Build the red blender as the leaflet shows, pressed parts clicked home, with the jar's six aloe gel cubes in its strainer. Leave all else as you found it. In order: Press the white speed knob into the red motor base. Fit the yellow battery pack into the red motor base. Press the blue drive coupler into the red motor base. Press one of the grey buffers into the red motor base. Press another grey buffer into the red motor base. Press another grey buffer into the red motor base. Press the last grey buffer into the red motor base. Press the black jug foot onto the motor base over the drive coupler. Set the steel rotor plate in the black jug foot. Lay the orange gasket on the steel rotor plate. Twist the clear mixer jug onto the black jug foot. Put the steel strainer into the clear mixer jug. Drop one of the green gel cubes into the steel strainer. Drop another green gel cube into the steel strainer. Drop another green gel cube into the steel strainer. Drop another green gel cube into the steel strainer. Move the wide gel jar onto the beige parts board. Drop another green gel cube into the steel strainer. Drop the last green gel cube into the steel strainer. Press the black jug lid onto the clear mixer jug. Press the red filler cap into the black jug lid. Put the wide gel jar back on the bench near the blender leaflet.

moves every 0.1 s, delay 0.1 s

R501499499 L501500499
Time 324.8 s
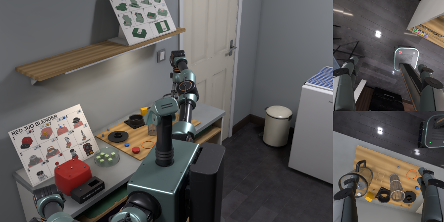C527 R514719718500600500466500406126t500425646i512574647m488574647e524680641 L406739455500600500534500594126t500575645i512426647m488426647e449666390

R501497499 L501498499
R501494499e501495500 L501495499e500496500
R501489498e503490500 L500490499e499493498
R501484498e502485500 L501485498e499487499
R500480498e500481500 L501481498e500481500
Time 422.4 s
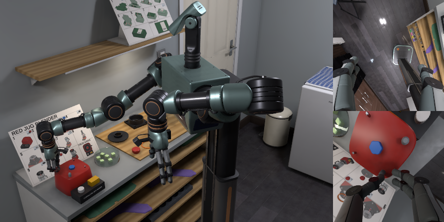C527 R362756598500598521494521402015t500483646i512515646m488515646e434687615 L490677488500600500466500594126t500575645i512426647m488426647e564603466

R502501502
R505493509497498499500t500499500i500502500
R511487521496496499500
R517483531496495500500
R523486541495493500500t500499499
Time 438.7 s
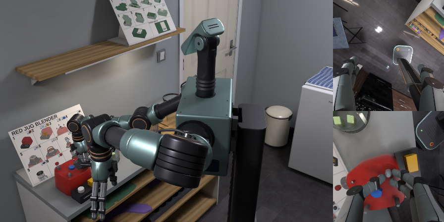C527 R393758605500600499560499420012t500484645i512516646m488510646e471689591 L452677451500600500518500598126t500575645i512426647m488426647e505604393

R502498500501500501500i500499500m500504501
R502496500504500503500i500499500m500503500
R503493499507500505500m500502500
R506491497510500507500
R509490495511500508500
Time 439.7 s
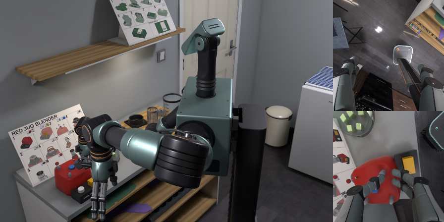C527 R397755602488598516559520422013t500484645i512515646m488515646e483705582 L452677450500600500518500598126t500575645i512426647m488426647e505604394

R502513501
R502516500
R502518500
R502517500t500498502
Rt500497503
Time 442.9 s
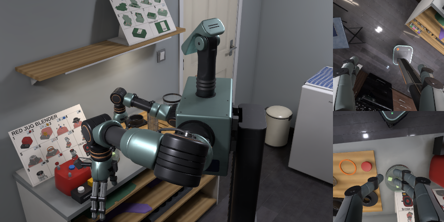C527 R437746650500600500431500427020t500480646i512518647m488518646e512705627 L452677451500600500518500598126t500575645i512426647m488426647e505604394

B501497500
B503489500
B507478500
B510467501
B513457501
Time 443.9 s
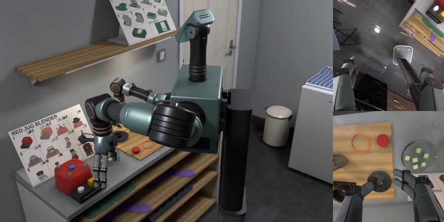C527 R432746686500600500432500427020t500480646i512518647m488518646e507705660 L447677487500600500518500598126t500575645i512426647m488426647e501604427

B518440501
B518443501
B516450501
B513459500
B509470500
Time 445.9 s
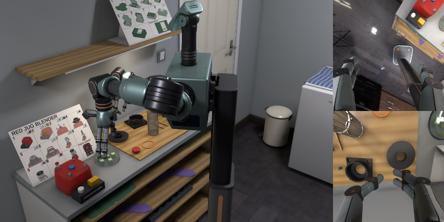C527 R430748728500600500425500434020t500480646i512518647m488518646e505704704 L443677525500600500517500598126t500575645i512426647m488426647e497604469

R532518535500529500500
R535519538500532500500
R535519537500533500500
R535520538500534500500
R534520537500533501500
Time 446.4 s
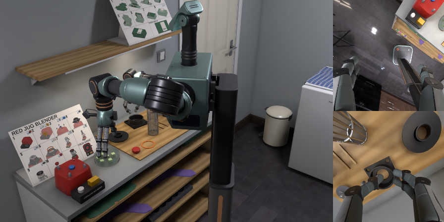C527 R447758747500600500401500486020t500480646i512518647m488518646e519697715 L443677526500600500517500598126t500575645i512426647m488426647e497604469

R534520538500533500500
R534520537501533500500
R532518534501530500500
R530516532501528500500
R523512524500521500500
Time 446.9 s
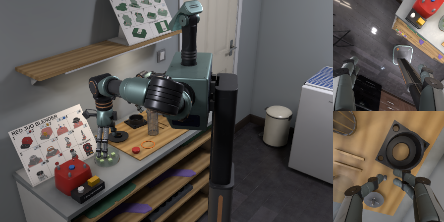C527 R463769767500600500409500542020t500480646i512518647m488518646e525692719 L443677526500600500517500598126t500575645i512426647m488426647e497604469

R516508516500515500500
R507503507501507500500
R502500502501502500500
hold
R501499499
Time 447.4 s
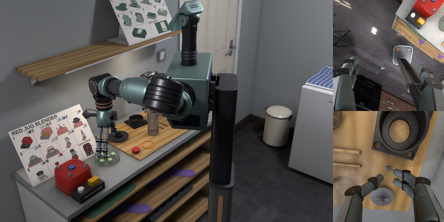C527 R467771772500600500416500555020t500480646i512518647m488518646e524692720 L443677526500600500517500598126t500575645i512426647m488426647e496604469

hold
hold
R501499498
hold
hold
R500498499
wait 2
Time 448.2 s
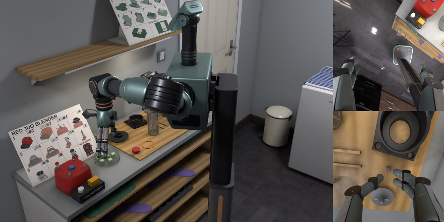C527 R467771771500600500416500554020t500480646i512518647m488518646e524692720 L443677526500600500517500598126t500575645i512426647m488426647e497604469

R501499499
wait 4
R502505500
R502512501
R501517501
R501517501
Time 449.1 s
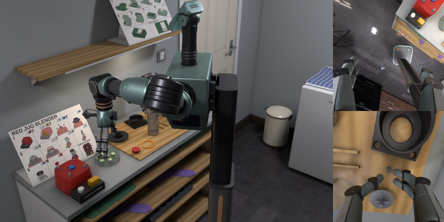C527 R467775772500600500416500555020t500480646i512518647m488518646e523693719 L443677526500600500517500598126t500575645i512426647m488426647e497604469

R501515500500500500500
R501512499
R501506499
hold
hold
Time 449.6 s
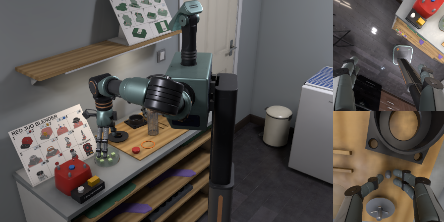C527 R467781772500600500416500555020t500480646i512518647m488518646e517695716 L443677526500600500517500598126t500575645i512426647m488426647e497604469

Rt500504500i500496500m500496500
Rt500505500i500495500
Rt500505500m500496500
Rt500505500i500495500m500496500
Rt500505500i500495500m500496500
Rt500501500i500499500m500496500
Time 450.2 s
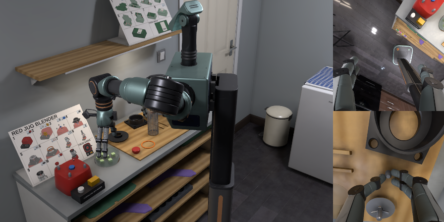C527 R467781772500600500416500555009t500486646i512513647m488513646e517695716 L443677526500600500517500598126t500575645i512426647m488426647e497604469

Rm500495500
Ri500500499
Rm500495500
Rt500503499i500498499m500500499
Rt500506498i500495499m500498499
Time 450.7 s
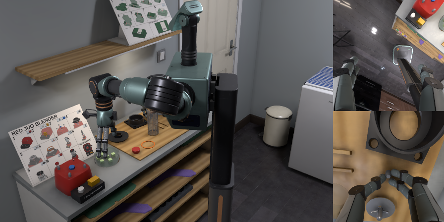C527 R468781772500600500416500555006t500486646i512513647m488507646e517695716 L443677526500600500517500598126t500575645i512426647m488426647e497604469

hold
R501497499
R500488499i500494498
R498477497500501500500
R491467489500505500500
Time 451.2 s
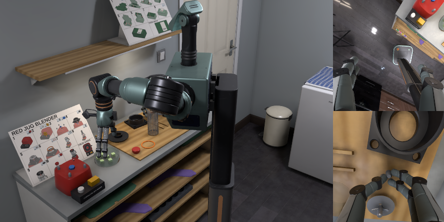C527 R467778772500600500416500555003t500489645i512513647m488505645e519695717 L443677526500600500517500598126t500575645i512426647m488426647e497604469

R483463478500508500500
R475469468500511500500
R470479462500513500500
R466486459499515500500
R465488459499515500500
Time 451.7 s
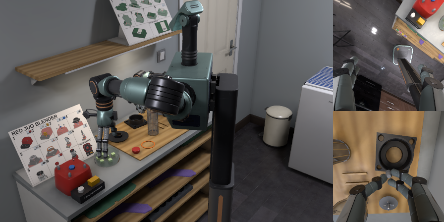C527 R455764757500600501427500569003t500489645i512513647m488505645e524693718 L443677525500600500517500598126t500575645i512426647m488426647e497604469

R465489458500515501500
R465490458500516501500
R466490458499516500500
R466490459499515500500
R468490461500514500500
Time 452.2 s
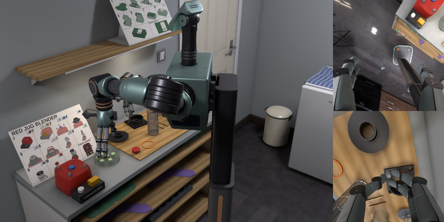C527 R435758733500600499452500588003t500489645i512513647m488505645e510704706 L443677525500600500517500598126t500575645i512426647m488426647e497604469

R472492465500512500500
R479494474500509500500
R486495482500506500500
R495497491500504500500
R500499498
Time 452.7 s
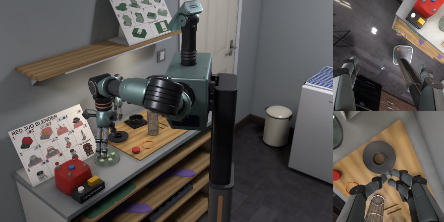C527 R425755720500600500466500594003t500489645i512513647m488505645e500708697 L443677525500600500517500598126t500575645i512426647m488426647e497604469

hold
R501499501
hold
hold
B499501505
B494504518
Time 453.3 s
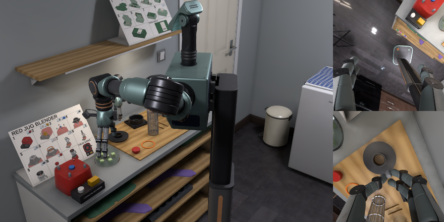C527 R425756720500600500467500594003t500489645i512513647m488505645e500708697 L443677525500600500517500598126t500575645i512426647m488426647e497604469

B488508537
B483511552
B480512561
B480512560
B483511551
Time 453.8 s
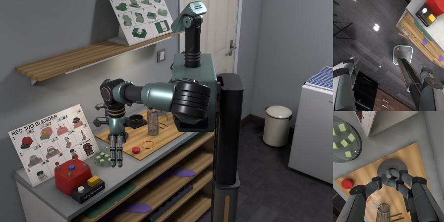C527 R412755695500600500452500588003t500489645i512513647m488505645e489708683 L462677506500600500501500600126t500575645i512426647m488426647e528605457

B489508536
B496503516
Rt500502499i500493497
hold
hold
